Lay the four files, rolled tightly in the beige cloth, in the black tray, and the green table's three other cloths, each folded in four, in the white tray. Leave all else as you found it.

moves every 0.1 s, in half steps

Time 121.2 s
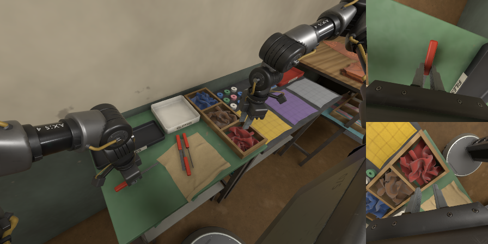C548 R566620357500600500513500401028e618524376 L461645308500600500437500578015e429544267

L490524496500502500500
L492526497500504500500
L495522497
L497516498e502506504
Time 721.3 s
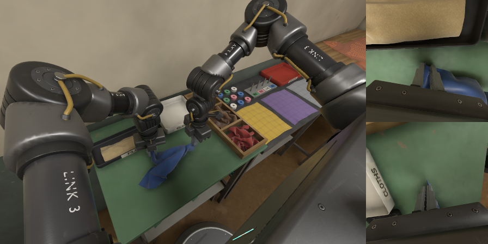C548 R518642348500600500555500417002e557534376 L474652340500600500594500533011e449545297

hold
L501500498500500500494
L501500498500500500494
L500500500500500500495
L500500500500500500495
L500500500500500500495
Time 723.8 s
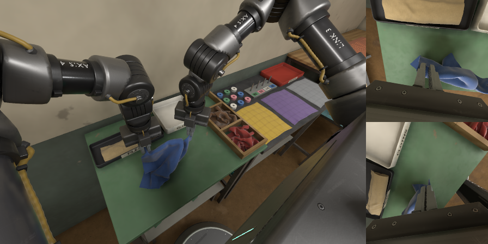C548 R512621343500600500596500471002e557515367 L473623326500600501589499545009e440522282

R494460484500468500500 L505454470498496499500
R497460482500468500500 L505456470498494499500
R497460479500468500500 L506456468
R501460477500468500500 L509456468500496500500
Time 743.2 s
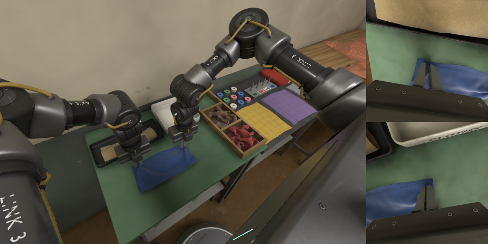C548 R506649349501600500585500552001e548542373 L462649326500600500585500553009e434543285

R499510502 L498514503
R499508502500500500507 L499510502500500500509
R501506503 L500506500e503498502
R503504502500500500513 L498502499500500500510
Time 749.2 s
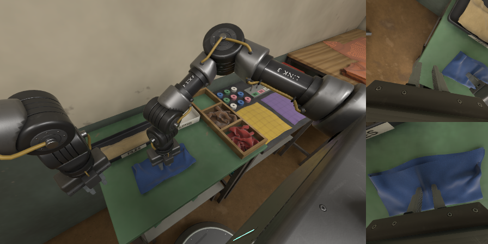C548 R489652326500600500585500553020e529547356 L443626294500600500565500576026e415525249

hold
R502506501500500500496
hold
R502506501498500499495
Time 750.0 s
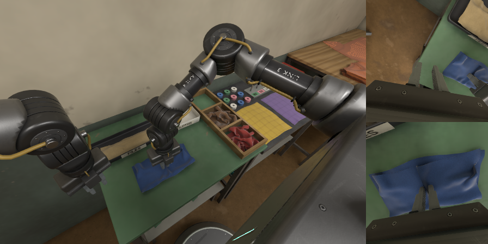C548 R489652326499600500585500553003e529547356 L443625294500600500565500576026e415525249

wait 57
R500500500
hold
hold
hold
hold
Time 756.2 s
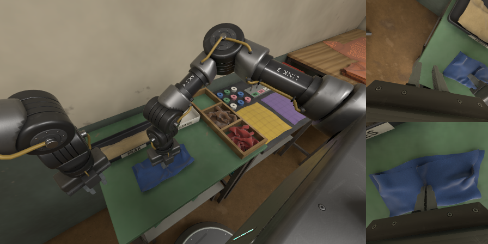C548 R489652326500600500585500553002e529547356 L443625294500600500565500576026e415525249

R500500500500500500506
hold
R500500500500500500505
hold
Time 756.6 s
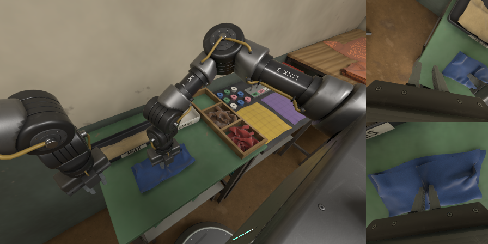C548 R489652326500600500585500553011e529547356 L443626294500600500565500576026e415525249

R500502500500500500505
hold
R500500500500500500505
hold
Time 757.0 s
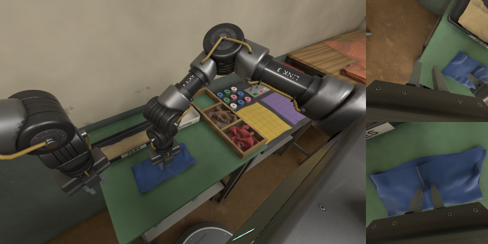C548 R489652326500600500585500553020e529547356 L443626294500600500565500576026e415525249

R500500500500500500505
hold
R500500500500500500506
hold
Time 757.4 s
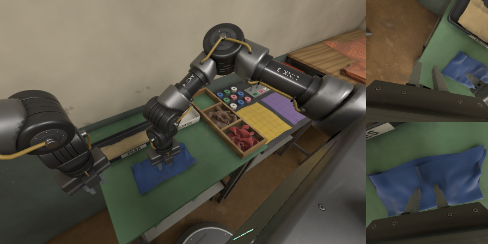C548 R488652326500600500585500553031e529547356 L443626294500600500565500576026e415525249

R502502501500500500503
hold
hold
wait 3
R503492499
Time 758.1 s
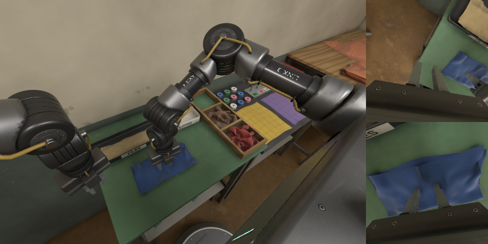C548 R489652326500600500585500553034e529547356 L443626294500600500565500576026e415525249

R503484499
R504474500
R510466504
R524462515
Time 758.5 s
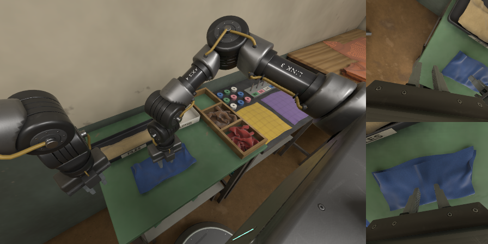C548 R490646327500600500585500553034e531543357 L443626294500600500565500576026e415525249

R539462528
R551464540
R557468544
R550474537
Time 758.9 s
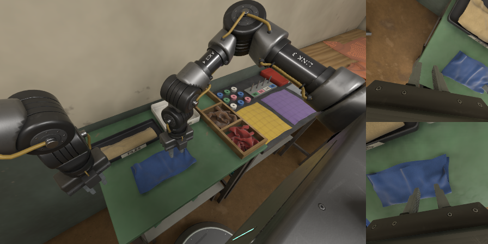C548 R501639335499600500585501553034e541537365 L443626294500600500565500576026e415525249

R536482525501500498500
R517490514
hold
R500500500
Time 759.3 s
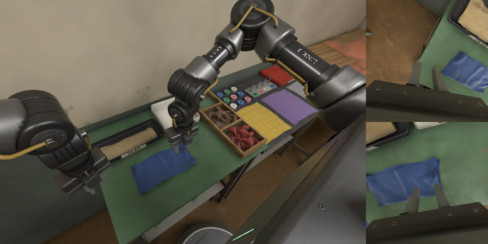C548 R504637337500600500585500553034e545534368 L443626294500600500565500576026e415525249

Re498494496
hold
hold
R508510505499500502496
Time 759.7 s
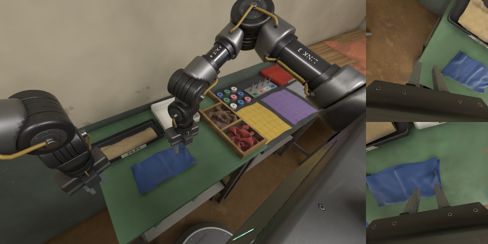C548 R504638337500600500585500553034e545534368 L443626294500600500565500576026e415525249

R516520512498500503492
R520530517496502502500
R521534516495502504500
R516532512
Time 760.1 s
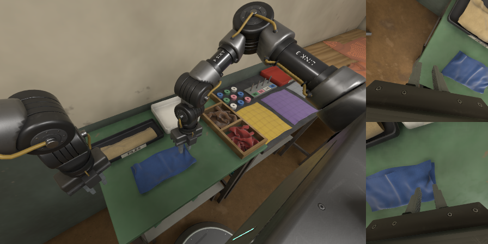C548 R509644341498600498585503552026e549538372 L443626294500600500565500576026e415525249

R510528506498500503500
R503524502
R500522500
R500520500
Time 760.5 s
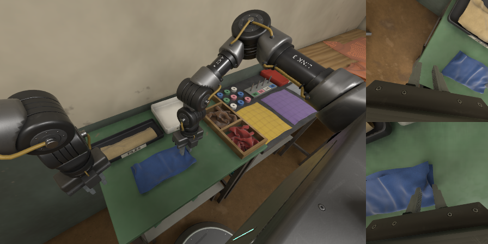C548 R509649341496600497585505552026e551543374 L443626294500600500565500576026e415525249

R502518501
R502514501
R500510500
hold
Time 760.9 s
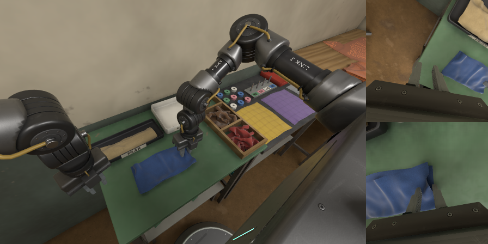C548 R509652341496600497585505552026e550546374 L443626294500600500565500576026e415525249

R500502500
hold
R500500500499500502500
hold
hold
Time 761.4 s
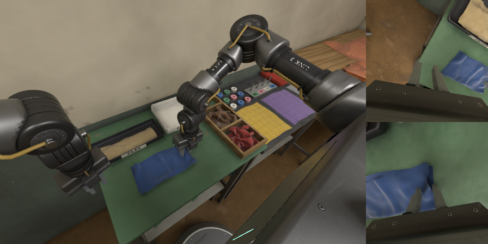C548 R509652341496600497585505552026e551546375 L443626294500600500565500576026e415525249

hold
R501502498
R501504498
R500504500
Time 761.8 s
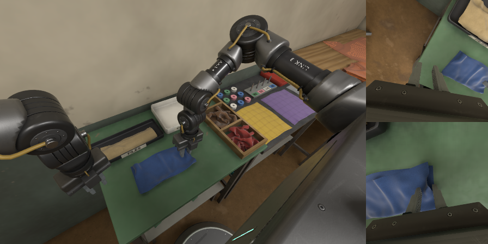C548 R509652341496600497585505552026e551546375 L443626294500600500565500576026e415525249

R500506500500500500495
R498506499
R497504498500500500490
R497504498
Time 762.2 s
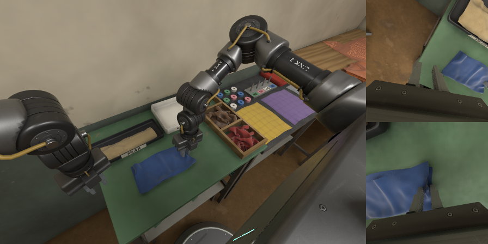C548 R509652341496600497585505552016e550547375 L443626294500600500565500576026e415525249

R495504497500500500496
R495504497
R497504498500500500496
R497504498
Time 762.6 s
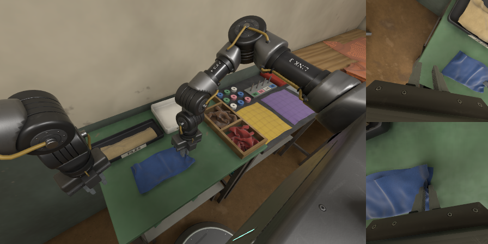C548 R508652341496600497585505552009e549547374 L443626294500600500565500576026e415525249

R497504498500500500495
R495506497500500500495
hold
R495504497
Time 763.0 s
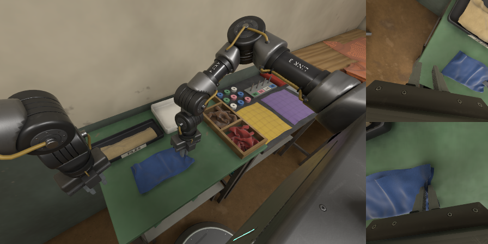C548 R507652340496600498585505552007e548547373 L443625294500600500565500576026e415525249

hold
hold
R499506497
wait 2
R500504500497500501500
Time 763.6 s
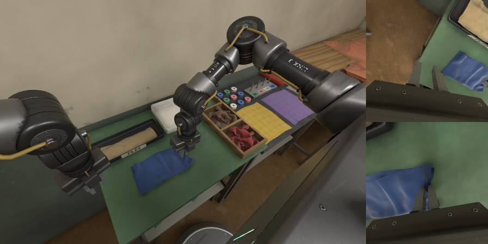C548 R507652340496600498585505552007e548547373 L443625294500600500565500576026e415525249

hold
hold
R500496500500500500500
R498490499
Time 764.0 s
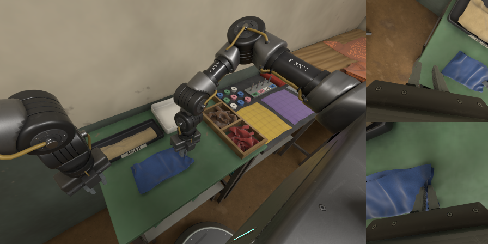C548 R507652340496600497585505552007e548547373 L443626294500600500565500576026e415525249

R497480498501498498500
R497470498
R495462497503500499500
R492458495502500497500
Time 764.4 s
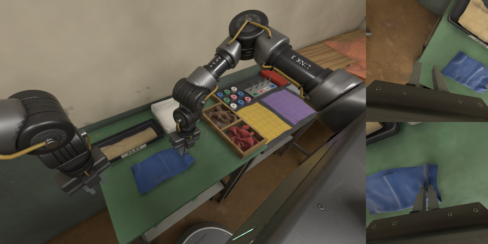C548 R506646339497600498585504553007e548542372 L443626294500600500565500576026e415525249

R487450491502500497500
R481442488502500497500
R478440486
R476440485501500498500
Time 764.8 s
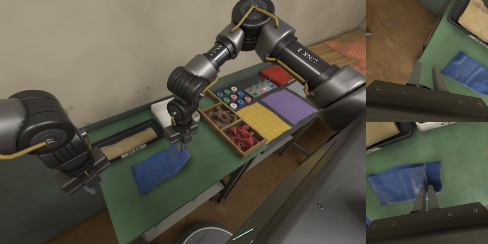C548 R502635337499600499585502553007e546533369 L443626294500600500565500576026e415525249

R481452488501500498500e489460476
R488468492501500498500
R493484496
hold
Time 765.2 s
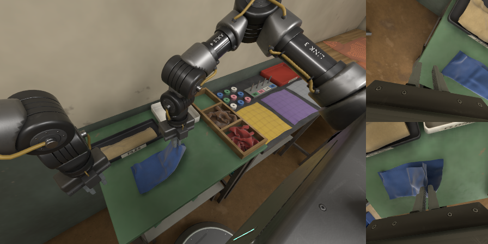C548 R499627335500600500585500553007e544527365 L443626294500600500565500576026e415525249

hold
hold
hold
R505512503
R511526509
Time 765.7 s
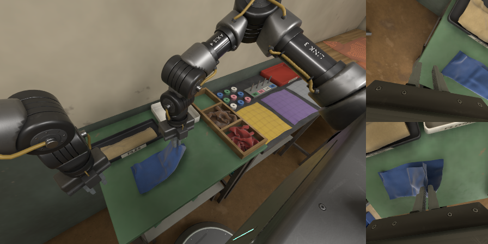C548 R500628335500600500585500553007e544528365 L443626294500600500565500576026e415525249

R519542515501502498500
R523550517
R520550513
R517544511
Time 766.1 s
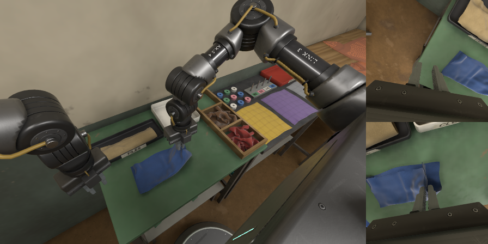C548 R504638339501600500585499552007e545535369 L443626294500600500565500576026e415525249

R515536507
R512532508
R511530505
R510526504
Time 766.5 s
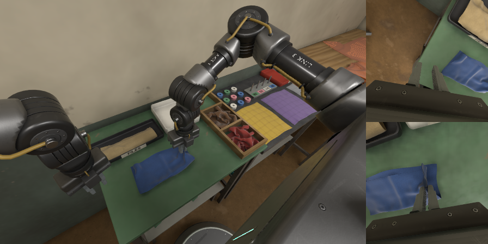C548 R506645340500600500585499552007e546541371 L443626294500600500565500576026e415525249

R508524503
R503522502
R502518501e495508497
R500516500
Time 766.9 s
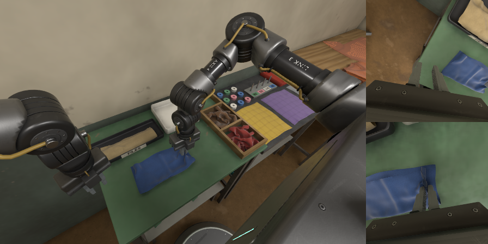C548 R507650341501600500585499552007e546544371 L443626294500600500565500576026e415525249

R500510500
R502506501500500500505
R505504503
R507502504500500500514
